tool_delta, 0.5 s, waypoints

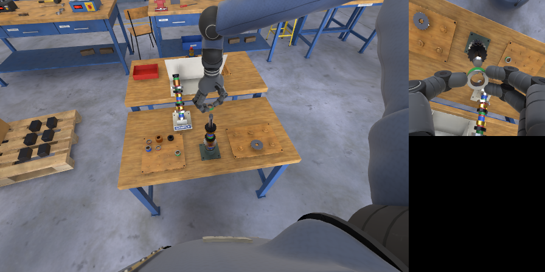R 27 570 606, 0 100 0, -90 0 -44, 26, tips 0 -26 158, 15 22 160, -15 23 160. Base. Head -11 52. Camera 931, 0 79 61, 100 0 0

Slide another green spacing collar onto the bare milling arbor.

R513501555497502499485t500504498i500497499m500495498 B500500500
